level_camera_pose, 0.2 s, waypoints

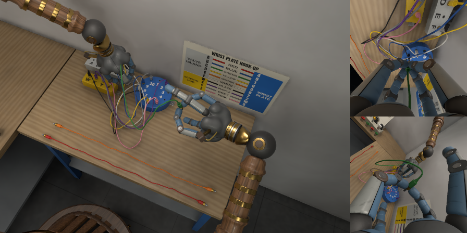R 52 850 471, -81 23 55, 51 -19 84, 7, tips 0 -14 162, 115 0 177, 0 13 161, -116 0 177. L -159 1061 712, 28 96 -2, -46 16 87, 8, tips 0 12 178, 14 0 179, 0 -15 179, -13 0 178. Base. Camera 1243, 4 89 45, 100 -5 0
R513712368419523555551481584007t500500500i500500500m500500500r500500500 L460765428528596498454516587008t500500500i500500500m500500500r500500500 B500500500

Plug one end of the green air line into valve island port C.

R509723368421521557555485582000t500508493m500488491 L453765438527596499451514586000t500486491i478500487m500522486r521500486
